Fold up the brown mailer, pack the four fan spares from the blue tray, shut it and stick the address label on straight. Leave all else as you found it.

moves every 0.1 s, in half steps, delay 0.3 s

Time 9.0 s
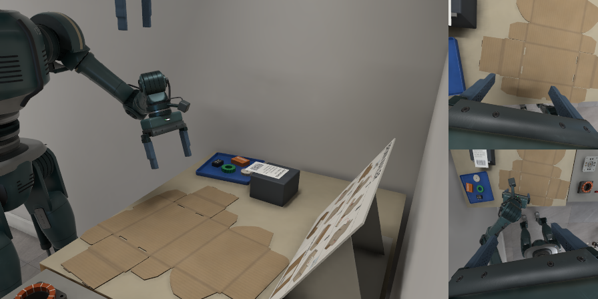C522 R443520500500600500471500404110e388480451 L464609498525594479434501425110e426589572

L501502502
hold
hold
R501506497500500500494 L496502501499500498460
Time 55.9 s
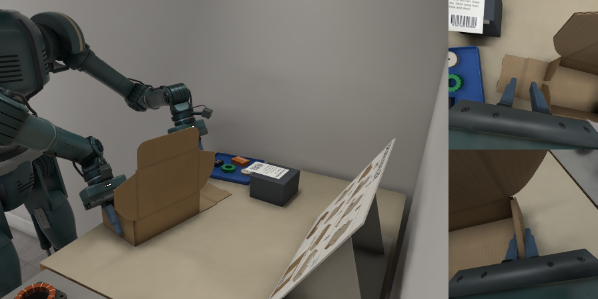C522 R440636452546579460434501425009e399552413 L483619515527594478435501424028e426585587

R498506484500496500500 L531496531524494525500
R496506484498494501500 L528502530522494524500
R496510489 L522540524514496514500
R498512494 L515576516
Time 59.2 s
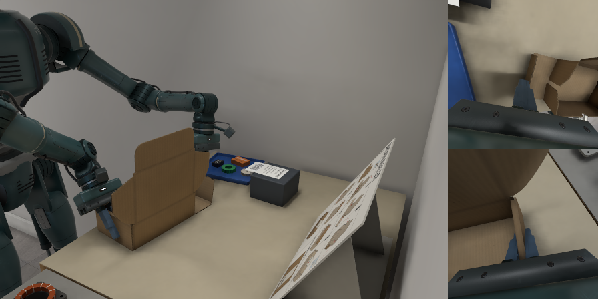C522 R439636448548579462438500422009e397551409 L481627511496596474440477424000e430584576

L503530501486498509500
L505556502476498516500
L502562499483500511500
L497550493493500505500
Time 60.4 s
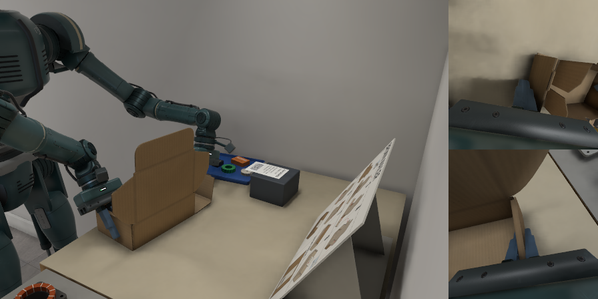C522 R439636448548579462438500422009e397551409 L481637510490592462443463427000e427588576

L483460477507496474500
L479456472508496469500
L474458465507496467500
L473466463508496469500
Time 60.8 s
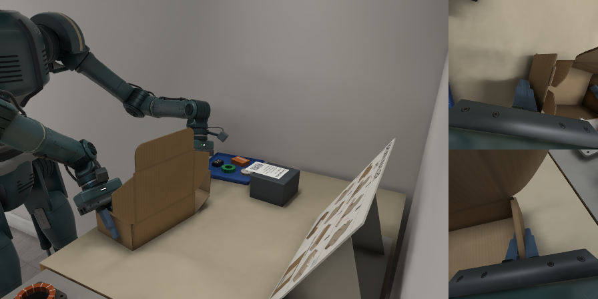C522 R439636448548579462438500421009e397551409 L479630508502593464441472424000e425589579

L470472460506498472500
L469478458505500473500
L469484458503500475500
L471490464501500480500
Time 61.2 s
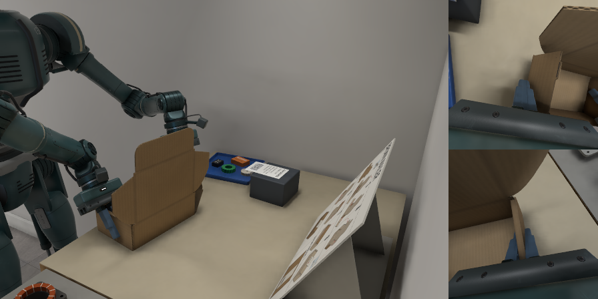C522 R439636448548579462438500422009e397551409 L472621500528591470438494421000e423591580

L483496477498500490500
L495500491
hold
hold
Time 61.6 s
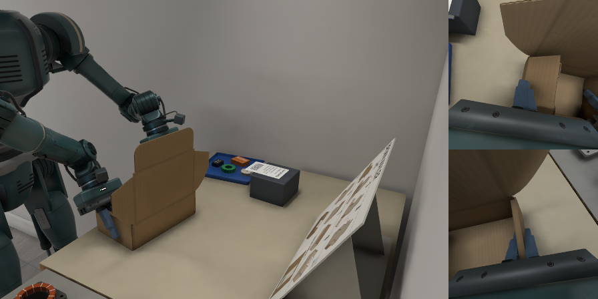C522 R439636448548579462438500422009e397551409 L467618493541586471438504421000e422593577

L502504499498500501540
L503508501496500500540
L503508501494500500540
L503510501494502500540
L507520495493502498500
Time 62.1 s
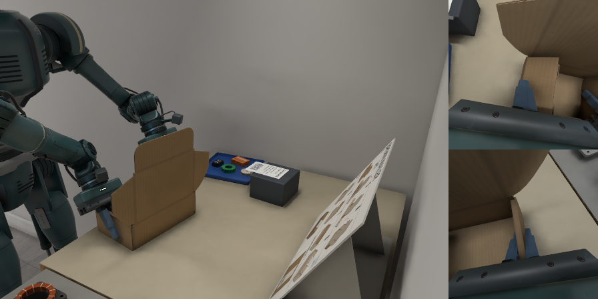C522 R439636448548579462438500422009e397551409 L467618493542586471439503421001e421593577

L511530489494500496500
R499514498500500500500 L515536488496500495500
L517540489495500493500
L516542492495500493500
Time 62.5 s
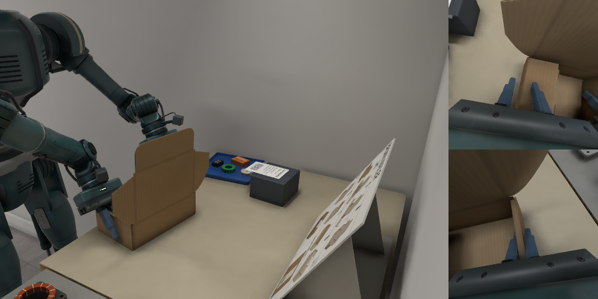C522 R439636448548579462438500422009e397551409 L467620493543584466438500421037e419595579

L513542495496500495500
L512554504501498497500
L511564511504498499500
L510542509
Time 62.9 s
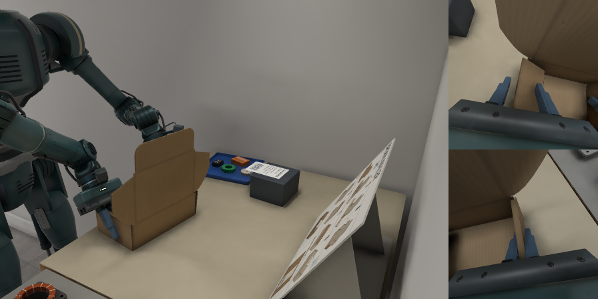C522 R439636448548579462438500422009e397551409 L470626490547579462438499422050e417597579

hold
hold
L503504501502498499460
L503504501502500499460
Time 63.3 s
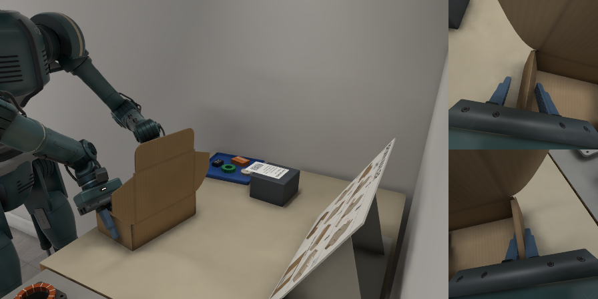C522 R439636448548579462438500422009e397551409 L471635490548578461438499422050e414599580

L503502501500500500460
L506502504500498500464
hold
R499514496
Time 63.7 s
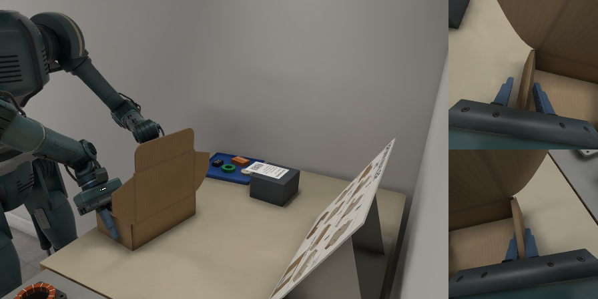C522 R439636448548579462438500422009e397551409 L470635490548579461438500422036e414599579

hold
hold
hold
hold
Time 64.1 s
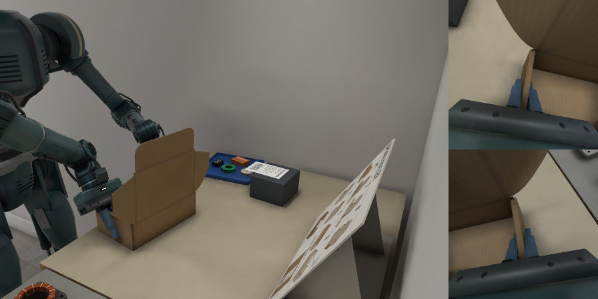C522 R439636449549579462438500421009e397551409 L470635490548579461438499421009e414599579

hold
hold
L507502502506500493509
L508504503513500489500
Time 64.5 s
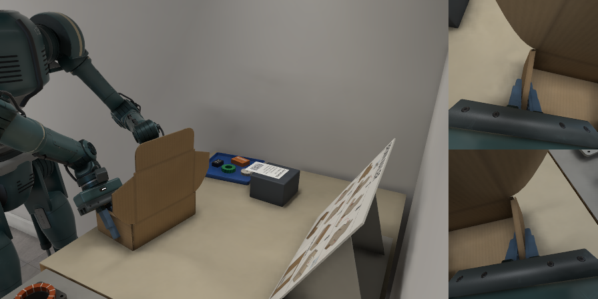C522 R439636449549579462438500421009e397551409 L470636490548579462438500421008e414599579

L508512505511498489509
L508522503506498493509
L508532503505498496509e499502496
L506538504506498498509
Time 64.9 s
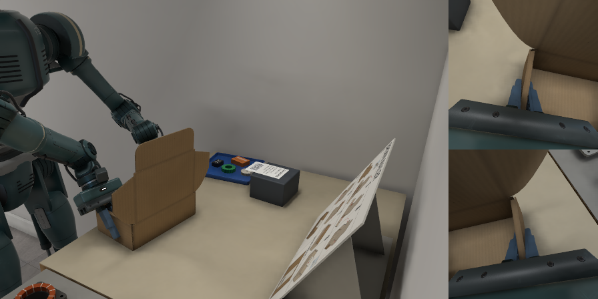C522 R439636449549579462438500421009e397551409 L470636490550579464438505422010e414599579

L506538504
L506534504504498499509
hold
L505528502501498497500
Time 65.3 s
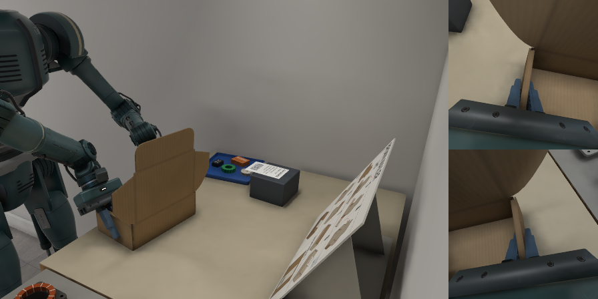C522 R439636449549579462438501421009e397551409 L471637491552578466438507422013e414599578

L504512500493498503500
L504498499488498507500
L504494499489498504500
L504496500494500502497
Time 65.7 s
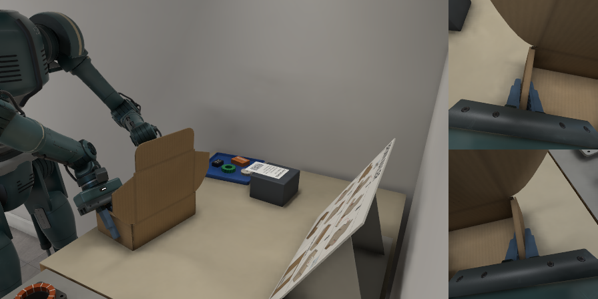C522 R439636449549579462438501421009e397551409 L471637491551579466438507422013e415599578

hold
L504500500499500498500
hold
hold
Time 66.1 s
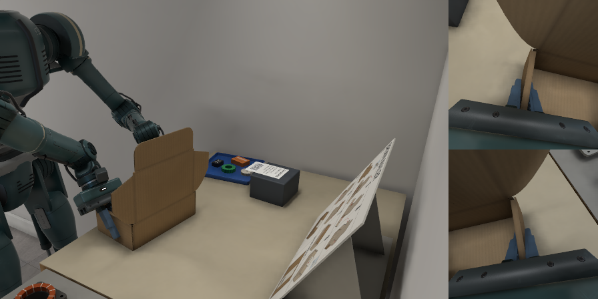C522 R439636449549579462438500421009e397551409 L470636490548579462438500421010e414599579

R495512493492500507525 L508502505508500493525
R494512489483502513500 L510504509515498488500
R492510486480502516500 L510508509518498487500
R494508489480500514500 L507510508517500487500
R497514493486500508500 L506514504510500492500
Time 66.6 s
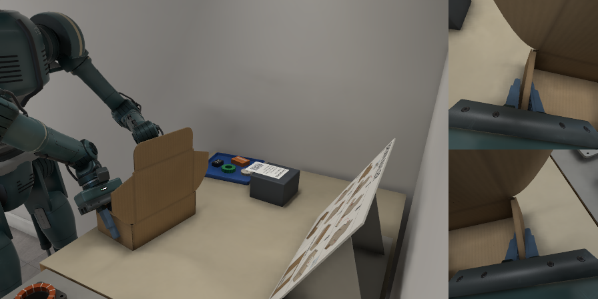C522 R438636448545579458438494422018e398550411 L472636491552578466439507421024e414599579

R500520496 L503522501
R500526496 L502528499
R500532496 L502534499
hold
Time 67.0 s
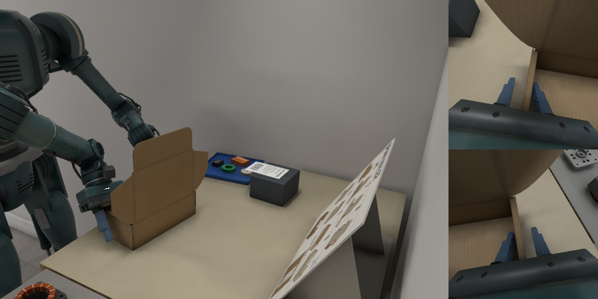C522 R438636447540578452439484423034e400550414 L472636492557578472439517422035e415599577

L503530501501500497500
hold
L502528499497500499500
R505518496499502492500 L500518496491500504500
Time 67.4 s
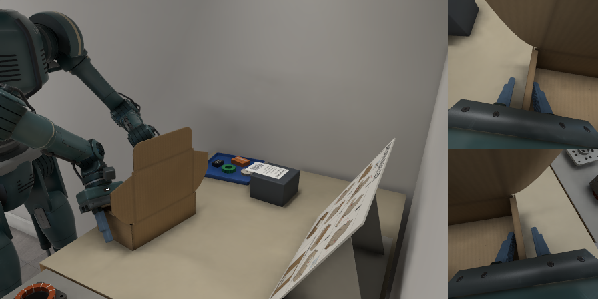C522 R437637447539580454439484422034e400550414 L472637492556578473439516422035e415599577

R508508499507502485500 L499508492484500508500
R510496503509502479500 L496498491480500510500
R510490503510502481500 L496490491479500508500
R509490501506500487500 L499490492
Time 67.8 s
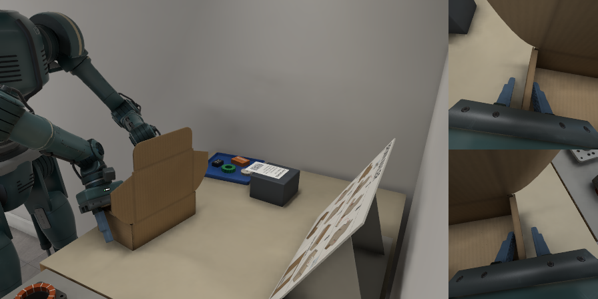C522 R438637448540581457439489422034e399550413 L472637492553579470439512422035e415599577

R504494500 L499494498496500500500
L499498498
hold
hold
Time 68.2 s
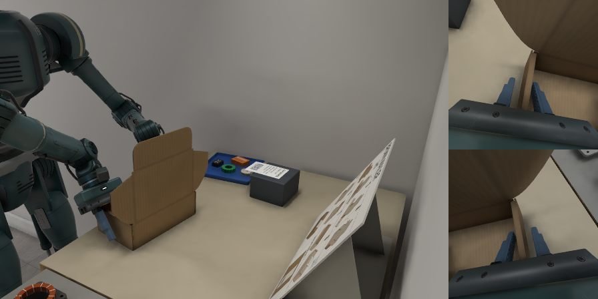C522 R439635448548579462438500422034e397550409 L471636490549579462438501421035e414599579

hold
R498500501
hold
R498500501
hold
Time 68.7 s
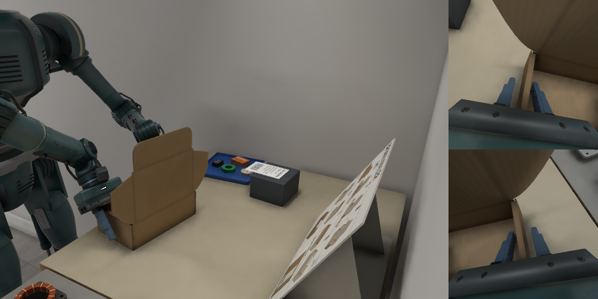C522 R439635448548579462438500422034e397550409 L471635490549579462438500421035e414599579

hold
hold
R498462501503500503500 L499464503502500506530
R492424501508500510500 L497426508506500511500e533472498
R480408497515500518500 L496410519513500517500e547462495
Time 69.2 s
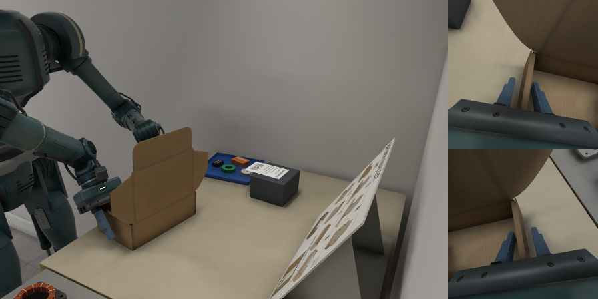C522 R439635448548579462438500422034e397550409 L471635490549579462438500421035e414599579

R465412492521500522500 L500416534517498521500
R444436472524500523500 L517442558513494518500
R428462450525500521500 L539470579509490514500
R419476439525500516500 L549490590507488512500
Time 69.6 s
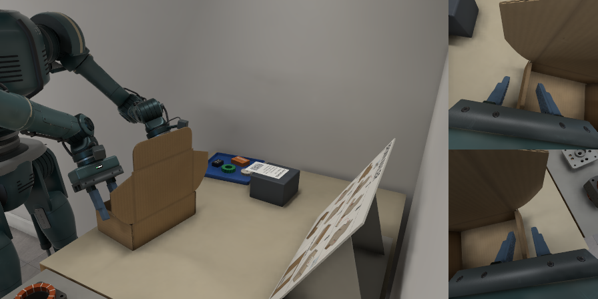C522 R436619448541586469438501422034e393540403 L471620493542585467439500421060e420594579

R425480443525498514500 L551494590505488509500
R453488466516498509500 L551496590505488509500
R483496489506500504500 L552496592505488509500
L554496593505488509500
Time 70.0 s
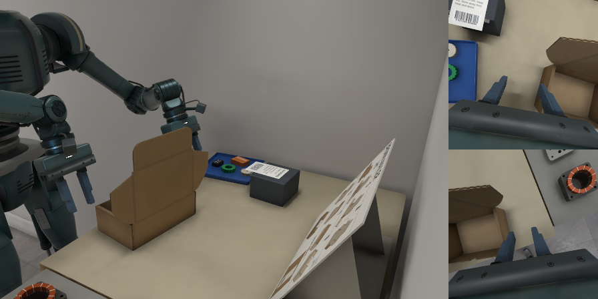C522 R420610437528595486438507422034e372532387 L479614511534591476445499417065e425588585

L554496591505488509500
L551496590505488507500
L549496590505488507500
L548504589505488509500
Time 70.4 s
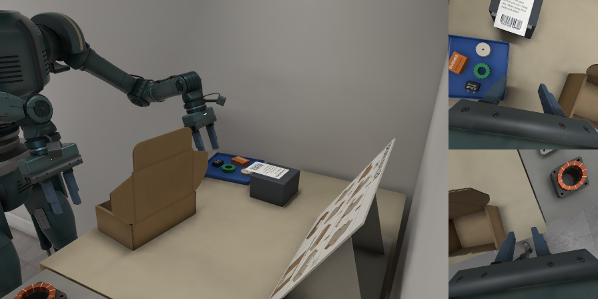C522 R416609435525596491438509422034e360532382 L490613531530594483452499412065e425583593

L547516580505490507500
L533548554504492505500
L514568527
L503550507
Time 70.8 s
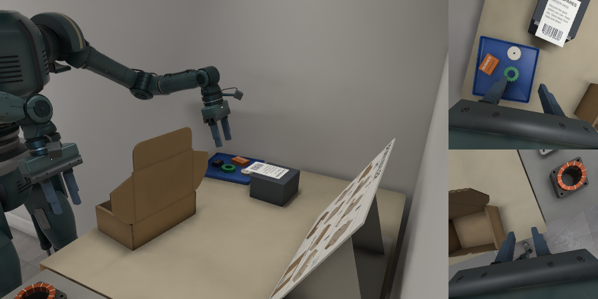C522 R416609435525596491438509422034e361532382 L501613550525596488460499408065e427578598

L501520502
hold
hold
L500528496
